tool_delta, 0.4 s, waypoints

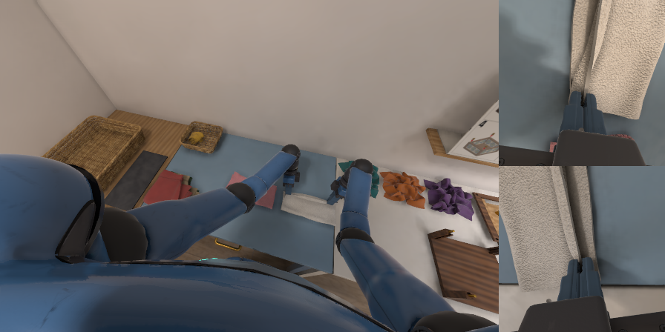R 386 801 334, -25 94 -23, 26 29 92, 4. L 192 800 387, 9 94 -33, -26 -30 -92, 5. Base. Camera 1610, 0 83 56, 100 0 0

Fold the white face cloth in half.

R502500502500500500518 L495506502500500500517 B500500500
